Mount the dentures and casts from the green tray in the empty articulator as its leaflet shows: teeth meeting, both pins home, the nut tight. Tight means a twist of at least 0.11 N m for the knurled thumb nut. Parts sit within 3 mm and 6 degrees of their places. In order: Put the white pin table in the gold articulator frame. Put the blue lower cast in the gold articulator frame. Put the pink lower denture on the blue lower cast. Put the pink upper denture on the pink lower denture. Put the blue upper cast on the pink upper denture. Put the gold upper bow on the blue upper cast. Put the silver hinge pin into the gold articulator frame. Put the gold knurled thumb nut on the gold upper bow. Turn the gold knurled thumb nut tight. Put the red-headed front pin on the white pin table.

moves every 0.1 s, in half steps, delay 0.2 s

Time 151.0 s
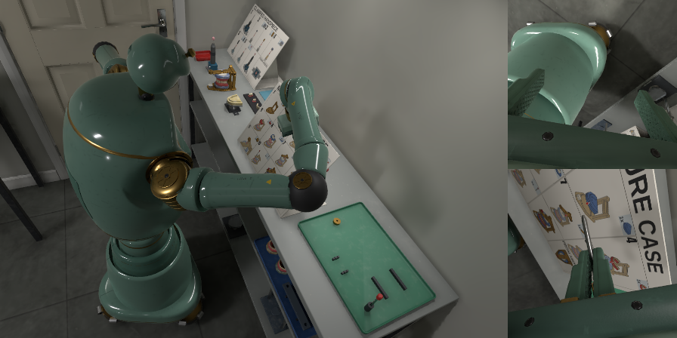C546 R552660450524595520592471527005e540623370 L397775512506596474569515570110e363662554

B514565556
B513562554
B512558551
B512552545
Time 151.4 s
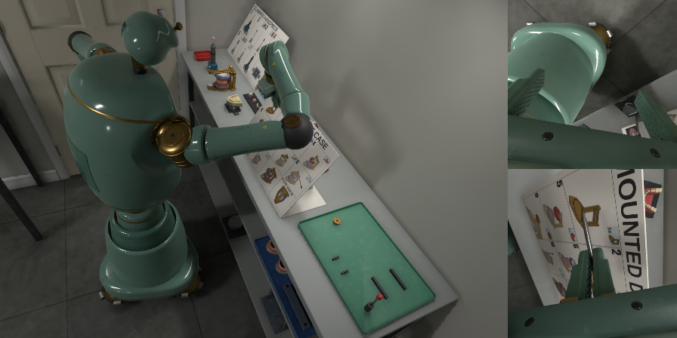C546 R536660499521595523586471542005e538623417 L373775533510596475557515581110e333662569

B510544538
B508535530
B506524521
B503512511
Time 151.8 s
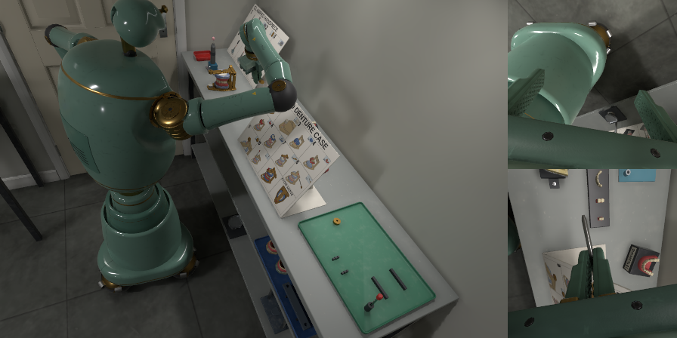C546 R519660531518595525581471552005e531623450 L354775546513596476547515587110e310662577

hold
hold
hold
hold
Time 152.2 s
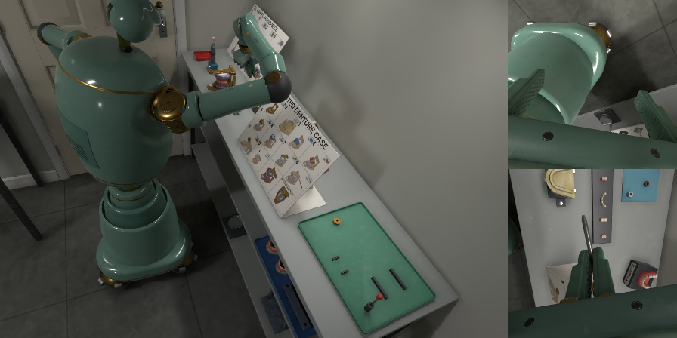C546 R517660535518595526580471553005e530623455 L351775547513596476545515588110e306662578

R498506514502500502500
R498514528503502505500
R493526556506504511500
R487538579510506516500
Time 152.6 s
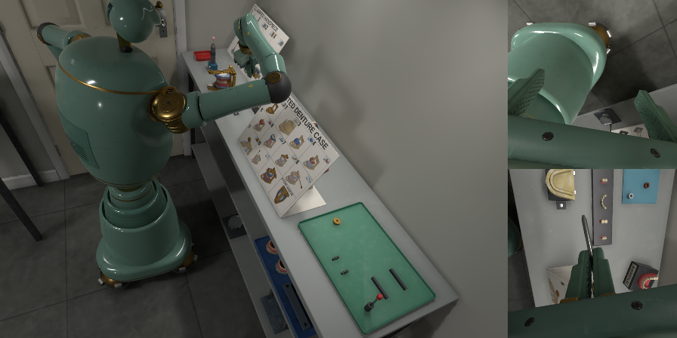C546 R517661538516595527580472552005e530624457 L351775548513596476545515588110e306662578

R485546595511506522500
R483548603514508527500
R483550605516508529500
R483552603516510529500
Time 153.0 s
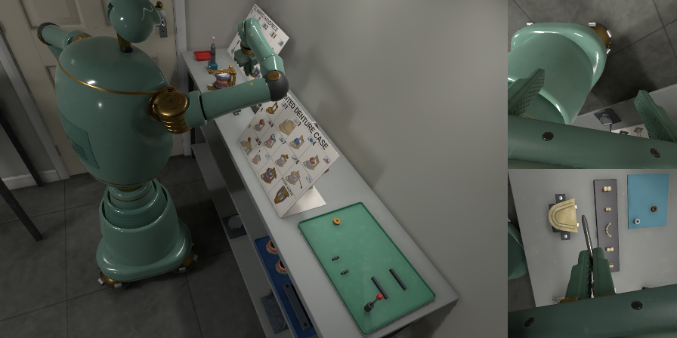C546 R514670557503595533586481547005e529632471 L351775548513596476545515588110e306662578

R486556601514508529500
R486560597512508526500
R487562581511506520500
R490560561508504513500
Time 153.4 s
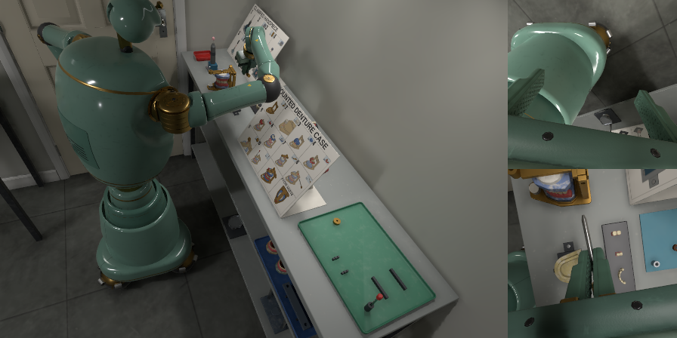C546 R512682578486590540591496540005e525644486 L351775548513596476545515588110e306662578

R495548534505504507500
R498534514
R500518502
hold
